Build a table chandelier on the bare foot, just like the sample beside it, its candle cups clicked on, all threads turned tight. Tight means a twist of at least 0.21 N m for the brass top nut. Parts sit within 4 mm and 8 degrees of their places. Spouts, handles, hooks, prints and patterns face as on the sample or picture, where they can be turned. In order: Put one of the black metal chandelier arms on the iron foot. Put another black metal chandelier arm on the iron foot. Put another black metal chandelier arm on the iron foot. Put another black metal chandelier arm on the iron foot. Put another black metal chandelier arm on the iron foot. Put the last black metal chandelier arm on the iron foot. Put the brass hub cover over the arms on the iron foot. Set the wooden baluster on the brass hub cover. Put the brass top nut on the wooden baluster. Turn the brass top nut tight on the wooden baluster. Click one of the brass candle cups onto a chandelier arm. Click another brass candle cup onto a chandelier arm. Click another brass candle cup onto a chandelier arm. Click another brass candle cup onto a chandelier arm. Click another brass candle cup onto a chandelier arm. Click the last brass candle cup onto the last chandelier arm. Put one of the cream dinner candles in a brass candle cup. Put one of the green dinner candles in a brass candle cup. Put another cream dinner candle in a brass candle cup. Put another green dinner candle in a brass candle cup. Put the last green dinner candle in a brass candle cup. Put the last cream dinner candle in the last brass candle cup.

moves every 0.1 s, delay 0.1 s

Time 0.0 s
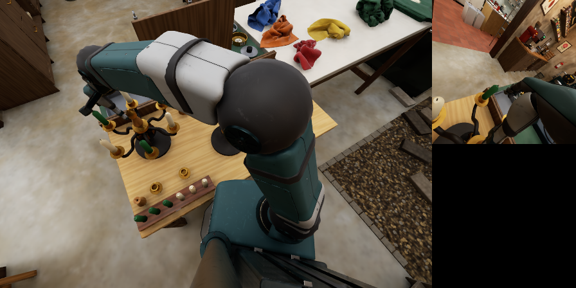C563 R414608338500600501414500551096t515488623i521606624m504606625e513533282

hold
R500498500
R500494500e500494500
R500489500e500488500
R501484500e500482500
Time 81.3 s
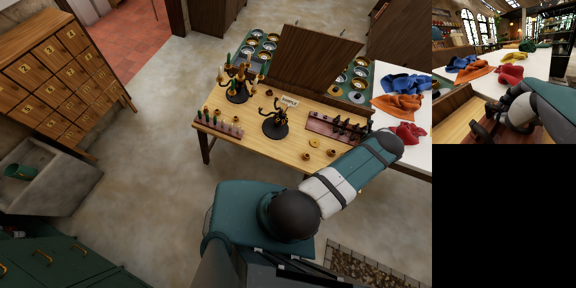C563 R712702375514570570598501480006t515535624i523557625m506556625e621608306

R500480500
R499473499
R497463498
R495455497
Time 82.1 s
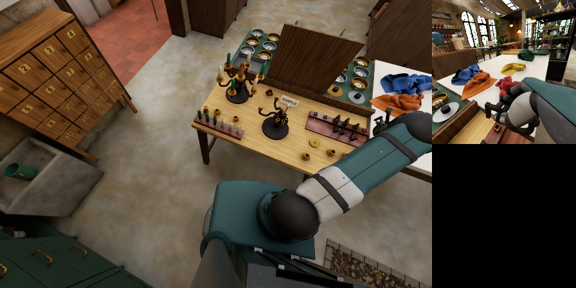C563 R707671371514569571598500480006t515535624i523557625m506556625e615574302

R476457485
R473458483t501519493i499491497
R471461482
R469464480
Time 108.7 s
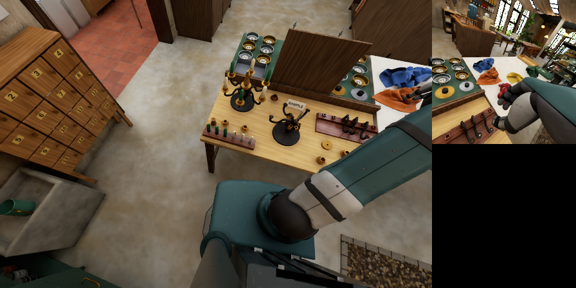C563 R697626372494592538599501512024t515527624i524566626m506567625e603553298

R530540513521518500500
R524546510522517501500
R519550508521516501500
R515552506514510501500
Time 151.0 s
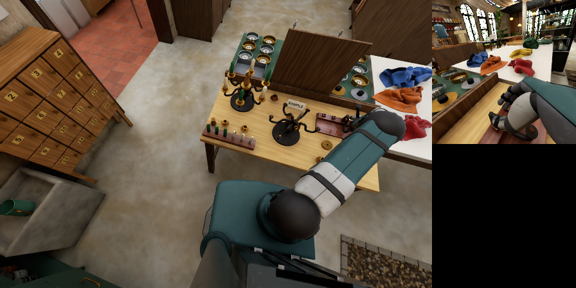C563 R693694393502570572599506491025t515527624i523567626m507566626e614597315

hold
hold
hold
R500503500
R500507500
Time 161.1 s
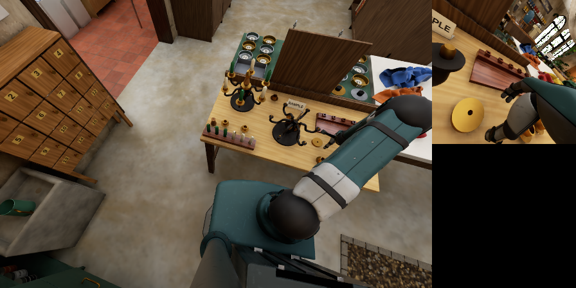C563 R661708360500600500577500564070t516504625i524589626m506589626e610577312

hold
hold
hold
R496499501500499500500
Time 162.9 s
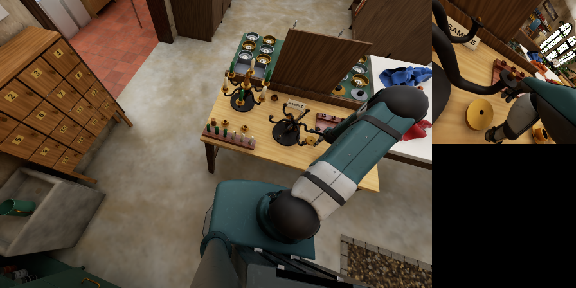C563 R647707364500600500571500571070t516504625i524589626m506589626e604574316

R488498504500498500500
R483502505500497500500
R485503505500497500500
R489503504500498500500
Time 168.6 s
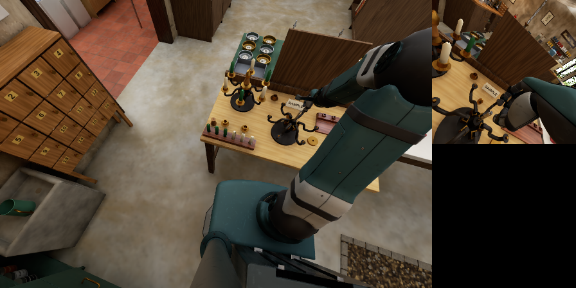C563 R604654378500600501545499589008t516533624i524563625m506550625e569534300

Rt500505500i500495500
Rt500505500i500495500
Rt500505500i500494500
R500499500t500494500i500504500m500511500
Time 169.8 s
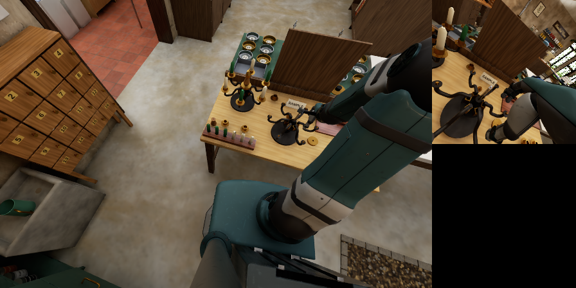C563 R608661358498600503559499581070t515504625i524589625m506589625e572533295

R520531465501512501500
R528534478501512501500
R534534497501510502500
R538532513501507501500
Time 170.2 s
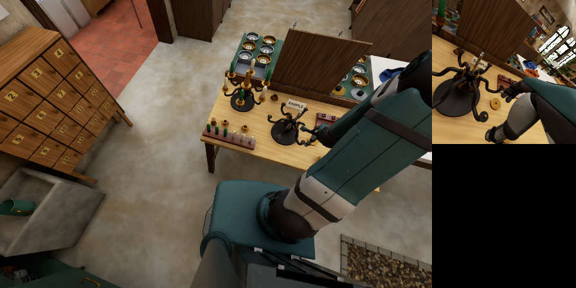C563 R617676346496600506572499569070t515504625i524589625m506589625e585542301

R538529523501505501500
R536528529502504501500
R534531530502504501500
R530534527502503501500
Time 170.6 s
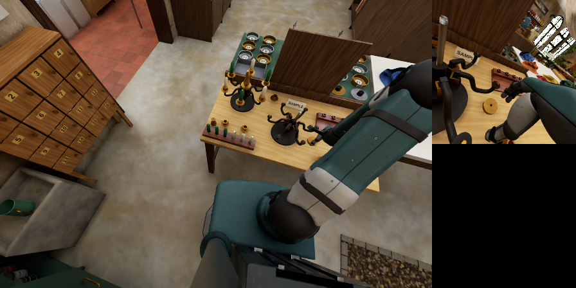C563 R633689357494599508578500563070t515504625i524589625m506589625e596557311

R523536521502503501500
R515536514502502500500
R508527507502501500500
R503517502501501500500
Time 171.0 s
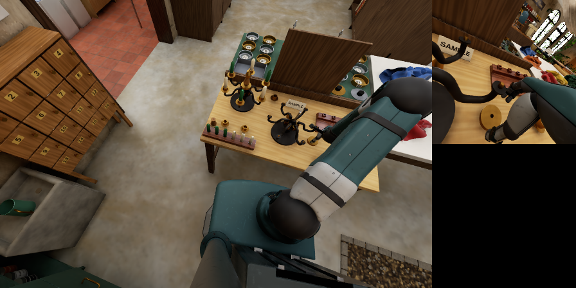C563 R641705365492599510580500560070t515504625i524589625m506589625e602572317

R501507500
hold
R499500500
hold
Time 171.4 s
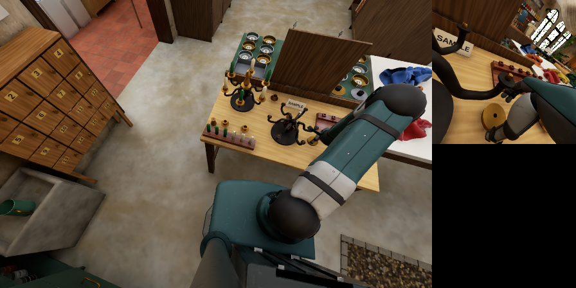C563 R642707366493599511581499559070t515504625i524589625m506589625e603574317

R500500500
hold
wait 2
R500505500
R500510500
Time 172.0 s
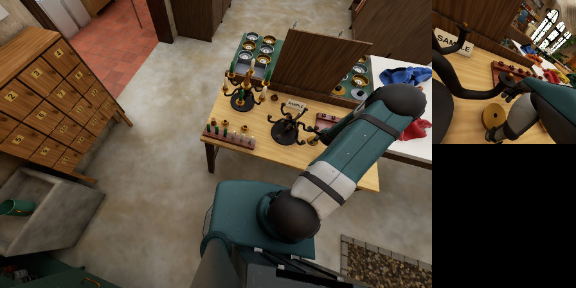C563 R642708366493599511581499559070t515504625i524589625m506589625e603574318

R500512500
R500511500
R500507499
hold
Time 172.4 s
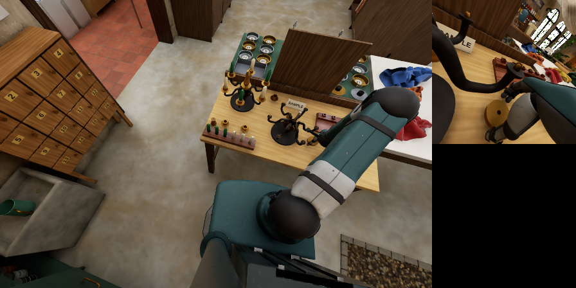C563 R642712366492599511581500559070t515504625i524589625m506589625e604578319

hold
hold
Rt500504500i500494500m500495500
hold
Rt500504500i500494500m500495500
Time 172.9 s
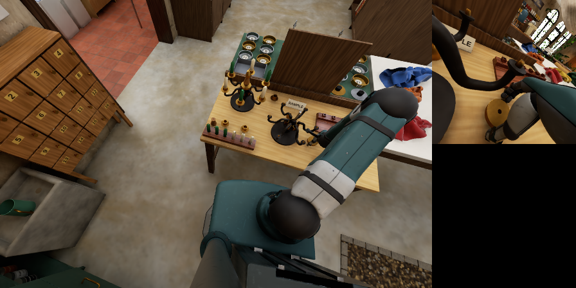C563 R642713366493599511581499559066t515506625i524586625m506587625e604578319

Rt500504500i500494500m500495500
Rt500504500i500494500m500495500
Rt500504500i500495500m500495500
Rt500504500i500495500m500495500
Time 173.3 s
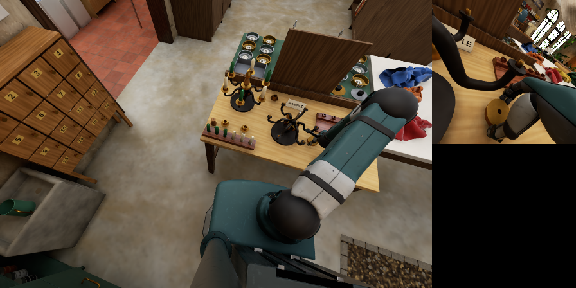C563 R642713365493599511581499559056t515510625i524579625m506581625e604578319

Rt500499500i500501500m500495500
Rm500495500
Rt500501500i500499500m500499500
Rt500510499i499495500m500497499
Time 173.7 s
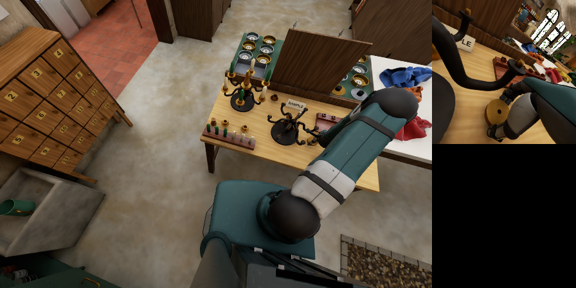C563 R642713365493599511581499559054t515509625i524579625m506578625e604578319

Rt501518498i499491499m500494498
Rt501522497i499490499m500491498
Rt501520498
Rt501521497i499488498m500489497
hold
Rm500490498
R500499501
R500494501
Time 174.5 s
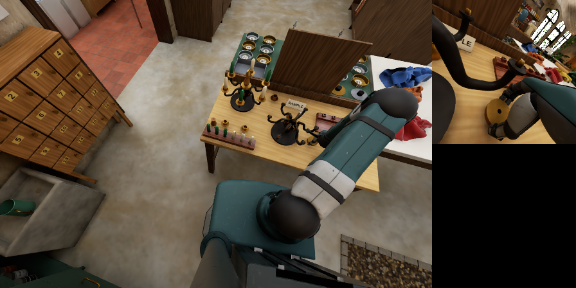C563 R642713365493599511581499559050t515512624i524577625m507577625e604578319

R499487500
R497478497
R494470494
R486465487
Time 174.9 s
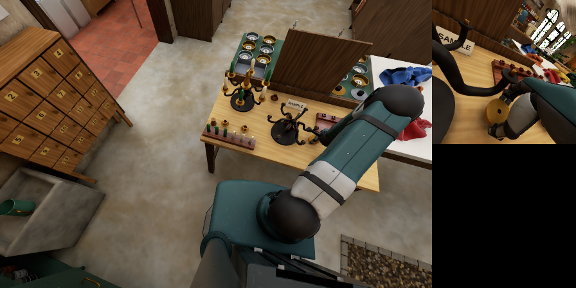C563 R641706365493599511581499559050t515512624i524577625m507577625e602570316

R477462480
R473460476
R472460476
R472460476
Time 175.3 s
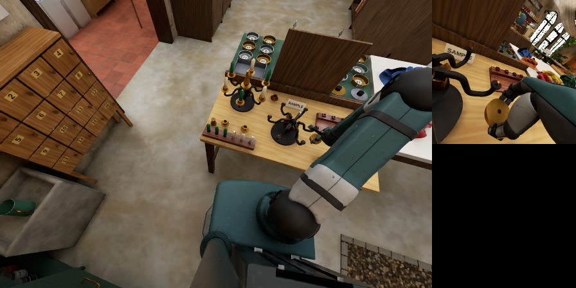C563 R631689356493599512580499559050t515512624i524577625m507577625e593552308

R472459477500499500500
R472457481499498500500
R473454487499497501500
R475452495500496501500
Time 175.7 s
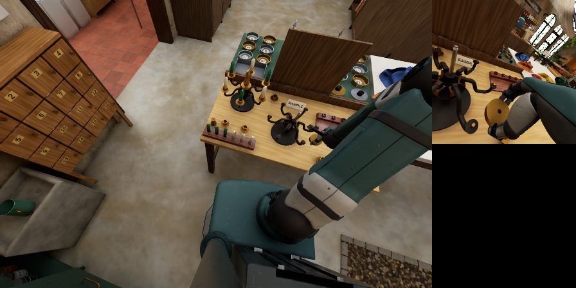C563 R619670346493599511579499561050t515512624i524577625m507577625e579535294

R477451503500495501500
R480451513500494501500
R483452522500493501500
R487454529500493500500
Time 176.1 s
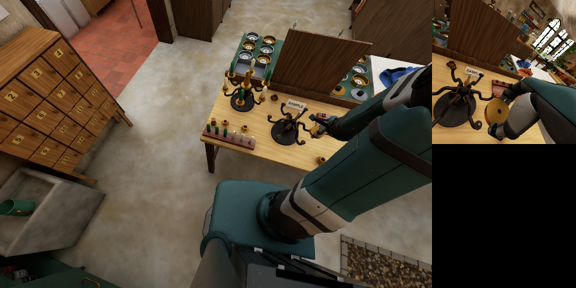C563 R610649349491599511574499567050t515512624i524577625m507577625e563525280

R490456534500493500500
R492462539500493500500
R492470541500493500500
R492487539500494501500
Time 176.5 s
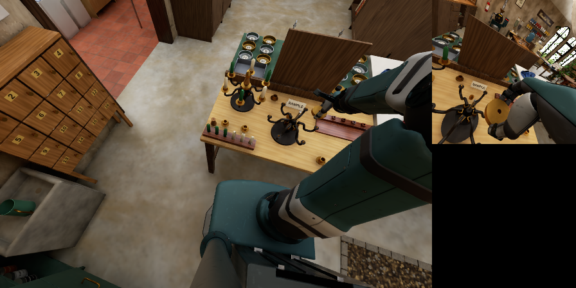C563 R606631364491599510567499575050t515512624i524577625m507577625e559524277

R493505533500496501500
R495526525501497500500
R496540518501497500500
R498545511
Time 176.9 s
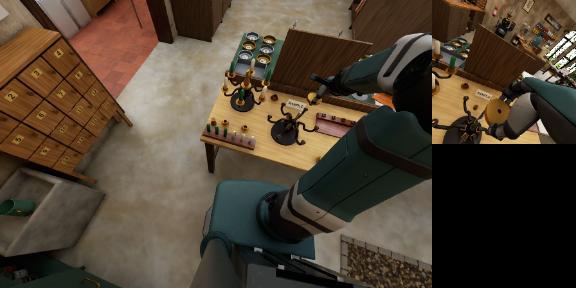C563 R604637376489599509562500579050t515512624i524577625m507577625e564529290

R499542505
R499530501
R499518500
hold
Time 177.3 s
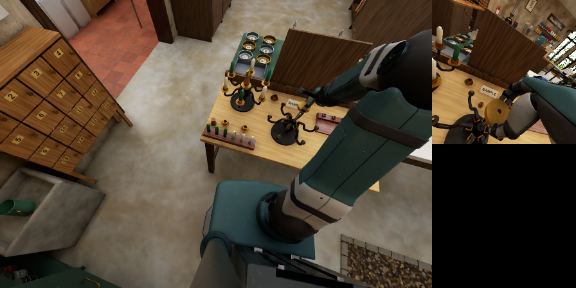C564 R603653379489599509561500579050t515512624i524577625m507577625e568534299

R500502500
hold
hold
hold
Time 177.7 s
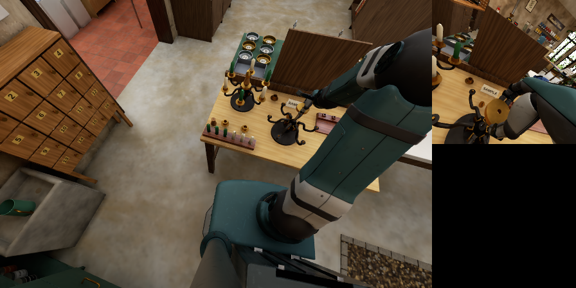C563 R603654379489599509561500579050t515512624i524577625m507577625e569534300

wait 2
R500504499
R500509499500499499500
R500511499
R500510499500499499500
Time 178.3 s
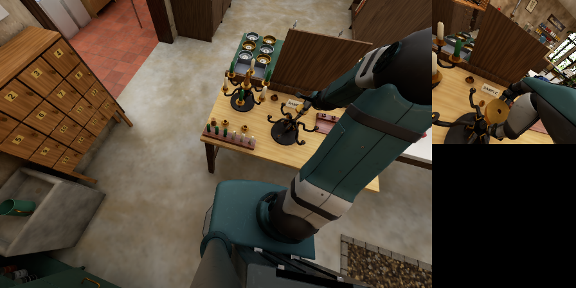C563 R603657378490599509560499580050t515512624i524577625m507577625e570535301

hold
R500501500t502521497
hold
hold
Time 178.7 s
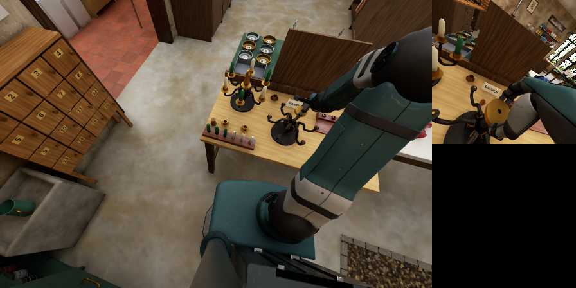C563 R603659378490599509560499580050t515512624i524577625m507577625e570536302

R500504500
R500511500
R500522500
R500529500
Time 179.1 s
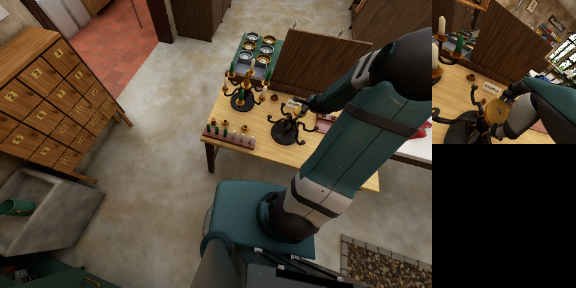C563 R603664378490599509560499580050t516512624i524577625m507577625e572539306

R500531500
R500528500
R500520499
R500512499
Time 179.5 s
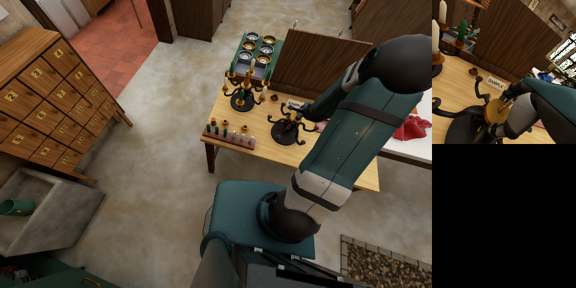C564 R603676378490599509560499580050t516512624i524577625m507577625e576546313

R500505500
hold
hold
hold
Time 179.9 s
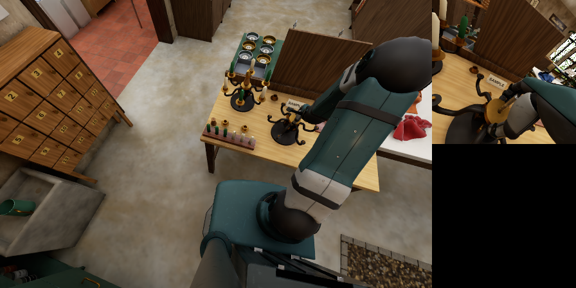C563 R603677378490599509560499580051t516511624i524578625m506577625e576547314

Rt501519498i499490499m499491498
Rt500509499i499495499m500496499
Rt500499500i500501500m500501500
Rt500497500i500503500m500503500
Rt500496500i500504500m500504500
Rm500504500
Rt500499500i500503500m500504500
Rt500501500m500503500
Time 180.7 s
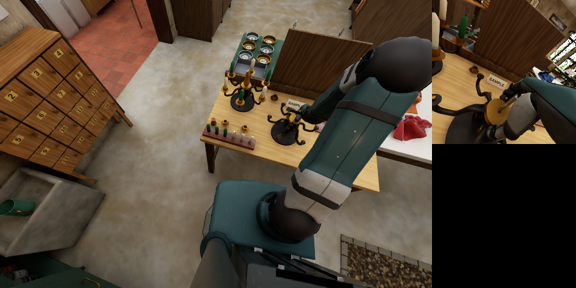C563 R603677378490599509560499580059t515508624i524582625m506581625e576547314

Rt500502500
hold
hold
R500495500t500505500i500495500m500495500
R500487500
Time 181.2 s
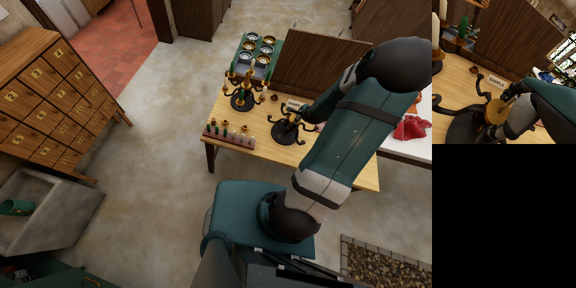C563 R603676378490599509560499580058t516510624i524582625m506583625e576546313

R500475500t500505500i500495500m500495500
R500466500t499500500i499500500m500499500
R499461499t500505500i499497500m500497500
R497462499499499500500t500503500i500499500m500499500
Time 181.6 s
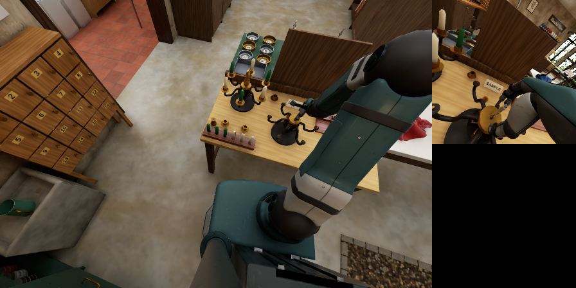C563 R603663378490599509560499580049t515514624i524578625m506578625e572538305

R489472500499496499500t500507499i500496499m500496499
R478484500499493498500t499500500i500501500m500501500
R466497500498489498500t500499500i500501500m500501500
R455507499498486497500
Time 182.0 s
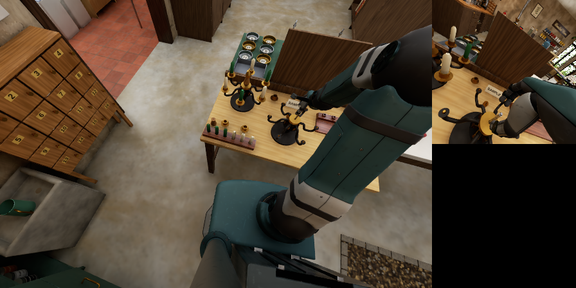C563 R594655378492600506551499586045t515517624i524577625m506577625e566533299

R450513499498484497500t500499500
R449516499498484497500
R448518499499483497500
R447518500499483497500
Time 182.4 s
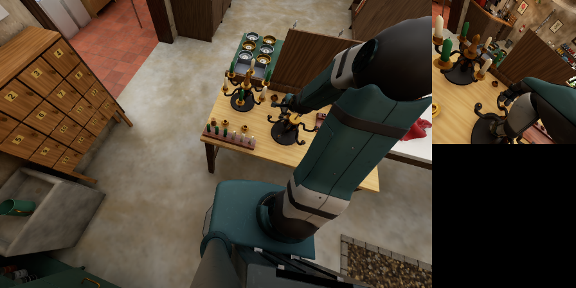C563 R573662376497600502528499596046t515516624i524577625m506577625e559534303

R448517502499483497500
R448517503499482496500
R448517505499482496500
R448517508500483497500
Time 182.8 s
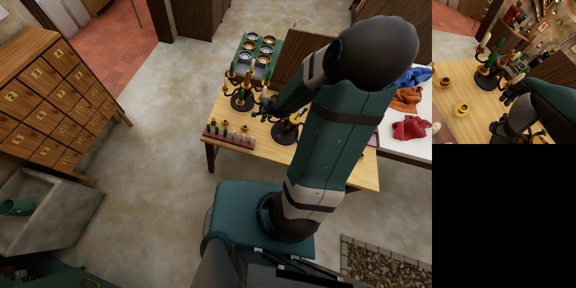C563 R552669377503600500501500600046t515516624i524577625m506577625e551537309

R448518510500483497500
R448518511500483497500
R448517513500483497500
R449517515500484497500
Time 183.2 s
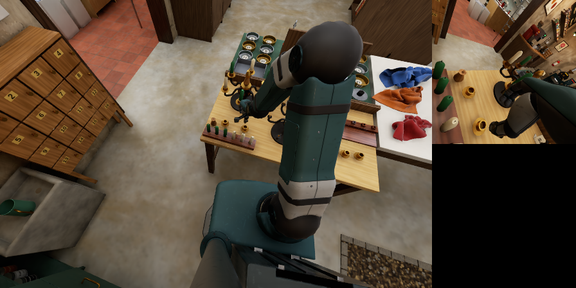C563 R530677382508600502476500597046t515516624i524577625m506577625e541544317

R449517516500485497500
R450518516501487498500
R451519516501489499500
R454520516501491500500
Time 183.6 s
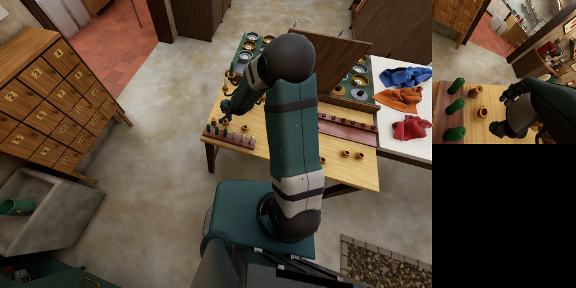C563 R509685389512599504457501590046t515516624i524577625m506577625e530553324

R461523514500494500500
R470525510500496501500
R483521505501497501500
R493514502
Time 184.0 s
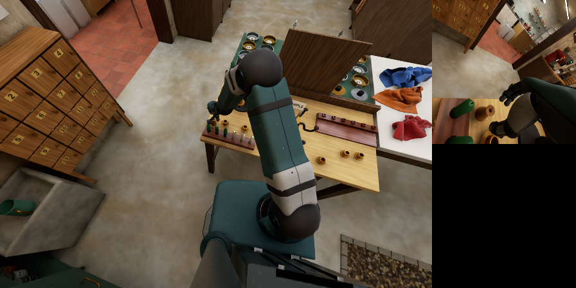C564 R497695393511599505450501587046t515516624i524577625m506577625e523564329

R497507500
hold
hold
hold
hold
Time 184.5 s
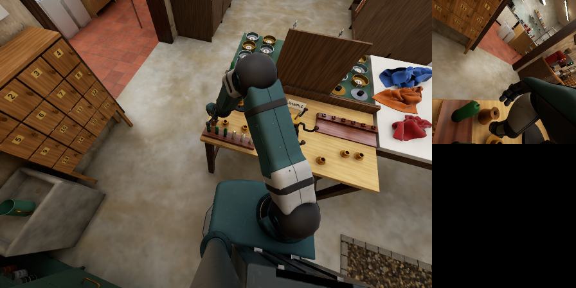C563 R496697393511599506450501586046t515516624i524577625m506577625e522565330

R501503500
R501509500
R500516499
R500522499
R500523500500500500500
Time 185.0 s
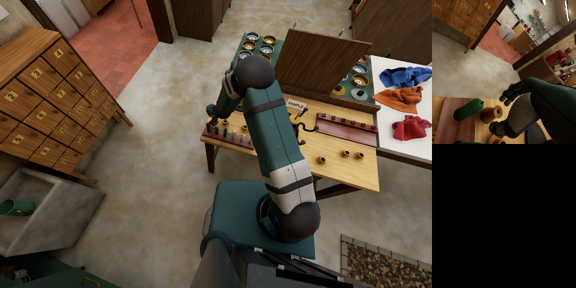C563 R496702393511599505450501586046t515516624i524577625m506577625e521570333

R500521499
R500515500
R500510500
R500505500
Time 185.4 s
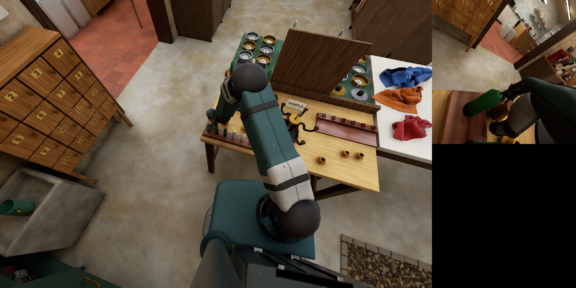C563 R496710393511599505450501586046t515516624i524577625m506577625e520576335

hold
hold
Rt500505500i500496500m500495500
hold
Ri500496500m500495500
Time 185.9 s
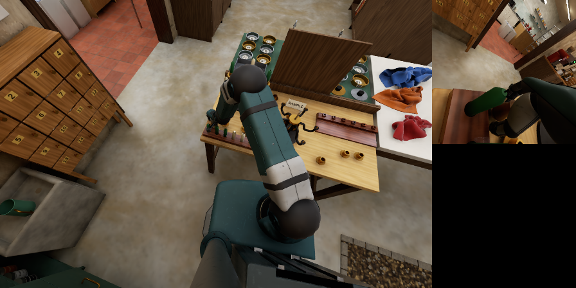C563 R496711393511599505450501586041t515519624i524575625m506575625e520577335

Rt500504500i500496500m500495500
Rt500504500i500496500m500495500
Ri500496500m500495500
Rt500504500i500496500m500495500
